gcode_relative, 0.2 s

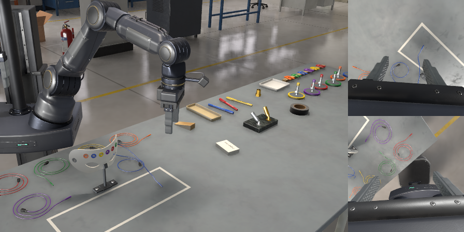R 438 79 326, 0 0 -100, 0 -100 0, 110. L 406 590 182, 0 -1 -100, 95 -30 0, 70. Camera 1407 506 687, -90 8 -43, 8 100 3

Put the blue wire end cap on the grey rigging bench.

T2 G91 G1 X-0.7 Y0.4 Z1.3
